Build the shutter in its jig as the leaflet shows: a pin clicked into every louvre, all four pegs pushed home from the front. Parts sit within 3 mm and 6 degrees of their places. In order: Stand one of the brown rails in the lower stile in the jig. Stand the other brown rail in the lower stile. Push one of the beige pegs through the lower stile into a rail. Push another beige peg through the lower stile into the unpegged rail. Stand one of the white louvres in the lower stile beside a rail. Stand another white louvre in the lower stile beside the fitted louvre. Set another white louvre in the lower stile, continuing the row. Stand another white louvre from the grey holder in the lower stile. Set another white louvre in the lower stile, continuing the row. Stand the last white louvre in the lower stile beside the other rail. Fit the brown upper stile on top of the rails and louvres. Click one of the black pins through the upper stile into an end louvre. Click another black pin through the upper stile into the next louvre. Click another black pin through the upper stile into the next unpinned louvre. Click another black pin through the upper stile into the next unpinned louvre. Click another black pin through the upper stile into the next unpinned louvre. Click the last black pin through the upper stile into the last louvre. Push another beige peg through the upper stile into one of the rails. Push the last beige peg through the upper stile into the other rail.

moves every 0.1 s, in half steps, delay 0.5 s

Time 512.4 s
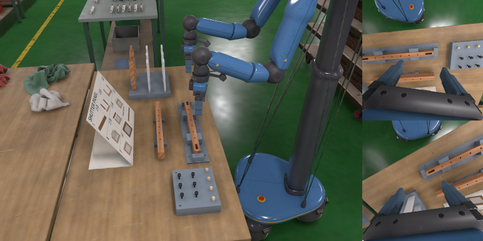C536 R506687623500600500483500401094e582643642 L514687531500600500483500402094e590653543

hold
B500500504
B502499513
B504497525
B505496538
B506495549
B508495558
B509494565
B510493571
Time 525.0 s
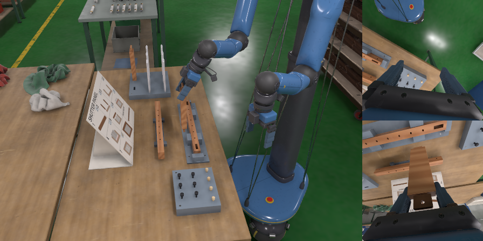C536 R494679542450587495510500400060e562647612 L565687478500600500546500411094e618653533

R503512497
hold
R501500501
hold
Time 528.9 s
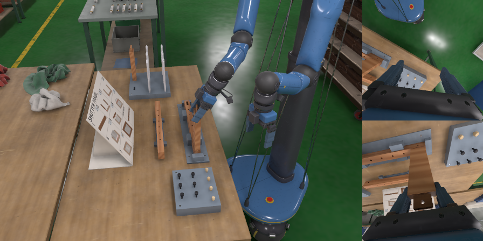C536 R507692522450586495511501401060e565643600 L565687478500600500546500411094e618653533

hold
R500500500500500500512
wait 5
R501488501
R501474501
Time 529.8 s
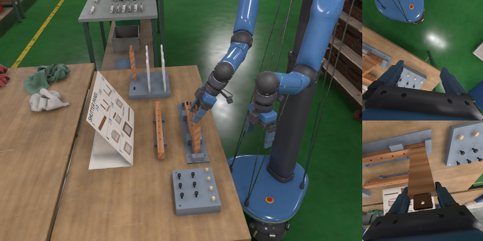C536 R507692522450586495511501401071e565643600 L565687478500600500546500411094e618653533

R500450500
R500430500
R500422503
R495426510500500500504
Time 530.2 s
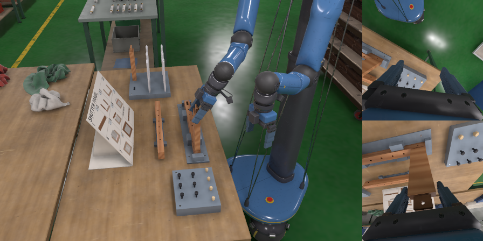C536 R507692522450586495511501401072e565643600 L565687478500600500546500411094e618653533

R480448537
R464476567
R454498587
R450506594
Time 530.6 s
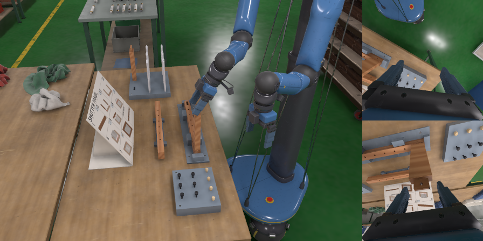C536 R507680523450586495511500401072e564642600 L565687478500600500546500411094e618653533

R451506592503500500500
R456502585
R464498570
R468498561
